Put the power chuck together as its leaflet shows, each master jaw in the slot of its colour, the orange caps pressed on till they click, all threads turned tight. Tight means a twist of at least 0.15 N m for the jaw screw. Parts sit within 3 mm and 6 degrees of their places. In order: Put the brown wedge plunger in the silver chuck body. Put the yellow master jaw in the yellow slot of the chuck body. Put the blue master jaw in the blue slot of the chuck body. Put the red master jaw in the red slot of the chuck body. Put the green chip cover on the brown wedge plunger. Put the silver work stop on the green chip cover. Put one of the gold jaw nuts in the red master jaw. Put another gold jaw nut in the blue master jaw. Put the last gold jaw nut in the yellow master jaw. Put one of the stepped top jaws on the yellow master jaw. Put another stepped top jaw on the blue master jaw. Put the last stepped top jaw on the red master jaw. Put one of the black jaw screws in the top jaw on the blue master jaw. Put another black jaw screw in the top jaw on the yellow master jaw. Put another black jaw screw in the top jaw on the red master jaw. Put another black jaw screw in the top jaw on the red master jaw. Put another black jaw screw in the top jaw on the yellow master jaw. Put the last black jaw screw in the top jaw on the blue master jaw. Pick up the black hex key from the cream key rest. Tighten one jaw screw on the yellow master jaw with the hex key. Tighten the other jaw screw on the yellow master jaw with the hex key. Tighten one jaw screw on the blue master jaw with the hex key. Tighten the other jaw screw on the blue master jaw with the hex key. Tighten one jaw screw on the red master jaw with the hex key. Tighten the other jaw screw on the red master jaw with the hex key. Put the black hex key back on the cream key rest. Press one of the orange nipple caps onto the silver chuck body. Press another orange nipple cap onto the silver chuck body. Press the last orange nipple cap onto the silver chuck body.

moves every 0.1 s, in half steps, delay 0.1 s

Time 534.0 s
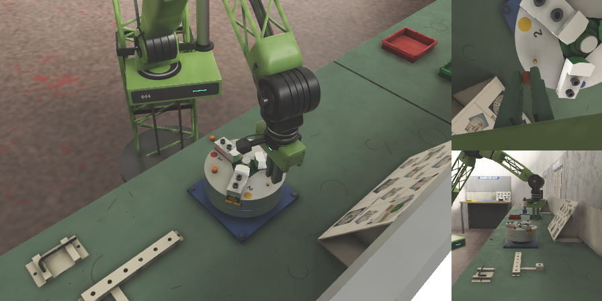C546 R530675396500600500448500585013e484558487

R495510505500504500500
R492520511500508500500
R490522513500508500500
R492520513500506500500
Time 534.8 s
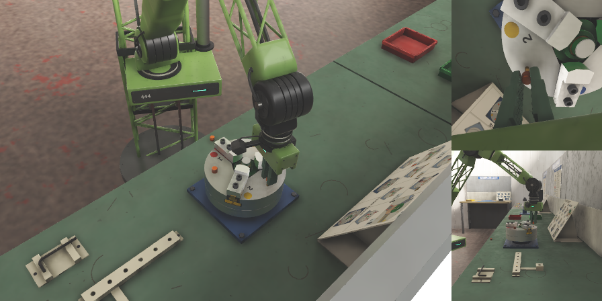C546 R528680399500600500453500588013e483558488

hold
R500502500
R500508500
R500512500
R500512500500500498500
R500510500
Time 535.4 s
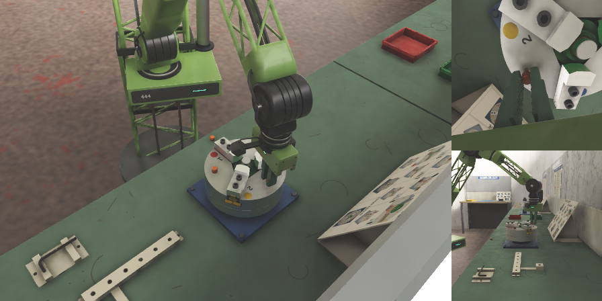C546 R528682399500600500453500588013e484558487

R498510500
R500510500
R500510500
R500510500
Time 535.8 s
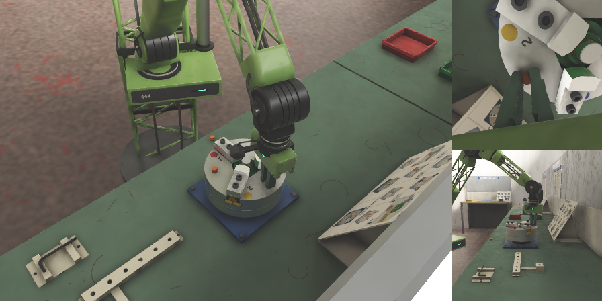C546 R528684399501600500453500588013e484559486

R500510500
R500510500
R500510500
R500510500
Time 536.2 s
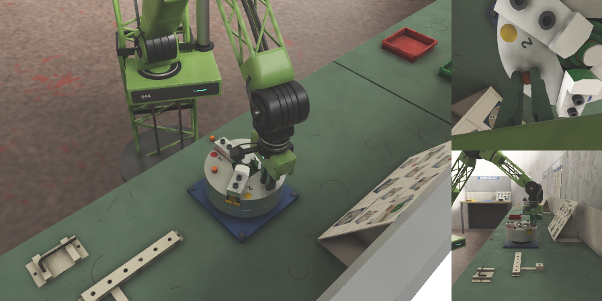C546 R528685399501600500453500588013e484559486

hold
hold
R500506500
R500502500
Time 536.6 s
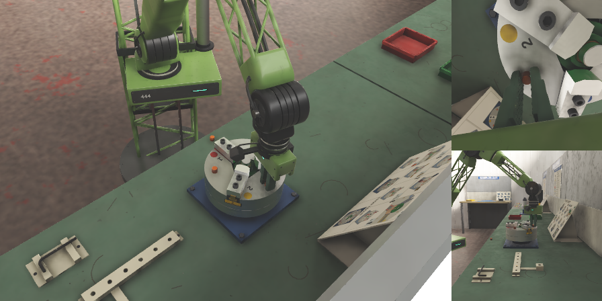C546 R528685399501600500453500588013e484559486

R500498500
R500496500
hold
R500494500
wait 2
R500498500498500498510
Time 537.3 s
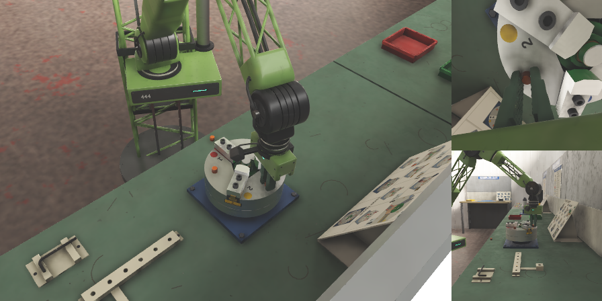C546 R528685399501600500453500588013e484559486

R500500500500500498508
R500500500500500500500
hold
hold
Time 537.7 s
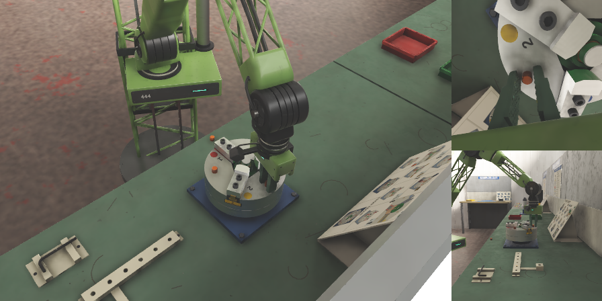C546 R528685399501600500453501588021e484559486

hold
hold
hold
R500482500
R497460504
